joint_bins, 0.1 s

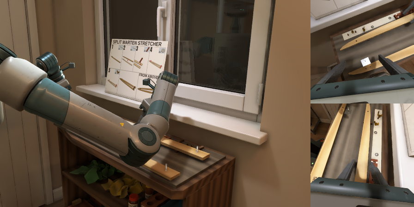R joints 48 35 -33 93 -100 98 -50, 636 -198 51, 0 50 -86, 100 0 0, 58. L joints 56 36 -58 141 -130 109 68, 510 131 95, 45 -12 -88, -26 -97 0, 128. Torso joints 711. Base. Camera -118 -1000 453, 69 68 -25, 70 -71 1

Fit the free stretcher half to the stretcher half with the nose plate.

128 128 128 128 128 127 127 115 128 128 128 128 128 128 128 255 128 128 128 128
